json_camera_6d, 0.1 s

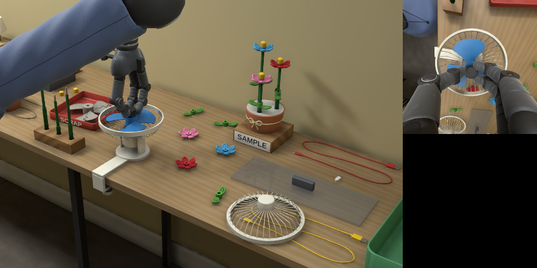R -194 -70 1677, -1 87 49, 49 -42 76, 13, tips 0 -18 175, 15 16 177, -15 19 176. Base. Camera 903, 1 -87 -49
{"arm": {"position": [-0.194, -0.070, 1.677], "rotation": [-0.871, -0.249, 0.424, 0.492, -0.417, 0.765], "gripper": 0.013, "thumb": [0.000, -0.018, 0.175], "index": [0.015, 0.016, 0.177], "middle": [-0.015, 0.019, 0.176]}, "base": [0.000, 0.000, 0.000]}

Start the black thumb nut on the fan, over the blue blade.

{"arm": {"position": [-0.194, -0.072, 1.677], "rotation": [-0.794, -0.305, 0.525, 0.607, -0.377, 0.699], "gripper": 0.012, "thumb": [0.000, -0.020, 0.175], "index": [0.015, 0.016, 0.177], "middle": [-0.015, 0.020, 0.177]}, "base": [0.000, 0.000, 0.000]}
